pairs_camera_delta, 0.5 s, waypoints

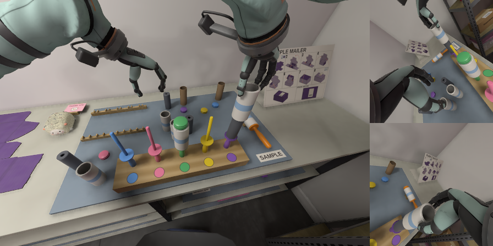R 156 -85 300, 3 67 74, 85 -41 33, 46, tips 13 10 104, 18 69 106, 3 69 106. L -98 -93 358, 0 68 73, -90 32 -30, 48, tips 13 -9 104, 18 -70 105, 3 -70 105. Base. Head 3 36. Camera 1305, -1 -68 -73

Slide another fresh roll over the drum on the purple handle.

R: position x=+1 y=-11 z=-10 rotation rx=+0.0 ry=+0.0 rz=-0.1 grip=-17 thumb thumb_x=+0 thumb_y=+8 thumb_z=+1 index index_x=+0 index_y=-10 index_z=+0 middle middle_x=+0 middle_y=-10 middle_z=+0 | L: position x=+0 y=+0 z=+0 grip=+1 thumb thumb_x=+0 thumb_y=+0 thumb_z=+0 index index_x=+0 index_y=+0 index_z=+0 middle middle_x=+0 middle_y=-1 middle_z=+0 | base forward=+0 left=+0 turn_left=+0.0 | head pan=+0.0 tilt=-0.1
